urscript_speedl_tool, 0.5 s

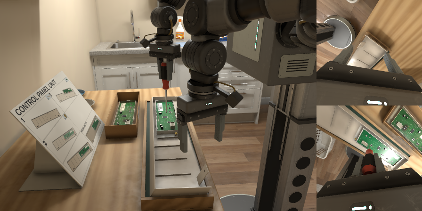R 19 257 900, 1 100 0, -76 1 65, 28. L 96 316 525, 2 100 0, -90 1 -43, 91. Base. Camera 516, -1 38 92, 100 3 0

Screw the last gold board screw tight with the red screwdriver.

speedl(in_tool([0.033, -0.056, 0.012, 0.00, -0.01, -2.03]), a=5) # right
rq_move(255) # right
speedl(in_tool([0.000, 0.000, 0.000, 0.00, 0.00, 0.00]), a=5) # left
rq_move(45) # left
set_base([0.000, 0.000, 0.000])
